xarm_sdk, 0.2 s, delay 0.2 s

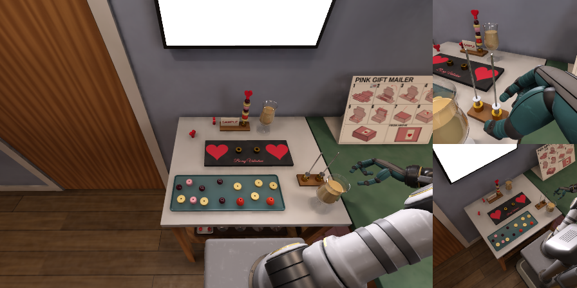R 340 -304 148, -5 71 -70, 100 7 0, 20, tips 13 16 105, 13 61 105, 5 37 63. Base. Head -1 50. Camera 16 157 696, 65 -1 -76, -1 -100 0
arm.set_servo_cartesian([339.9, -303.5, 148.0, -179.8, -45.2, 94.1])
arm.set_gripper_position(209)
arm.move_thumb(12.8, 16.4, 104.6)
arm.move_index(13.3, 61.2, 105.3)
arm.move_middle(5.3, 36.5, 62.8)
base.move(0.0, 0.0, 0.0)
head.move(-0.7, 49.6)

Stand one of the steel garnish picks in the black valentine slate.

arm.set_servo_cartesian([381.3, -290.5, 115.3, -179.9, -45.0, 94.0])
arm.set_gripper_position(125)
arm.move_thumb(12.9, 24.5, 103.6)
arm.move_index(13.3, 52.3, 104.3)
arm.move_middle(5.3, 36.5, 61.7)
base.move(-0.1, -0.1, 0.0)
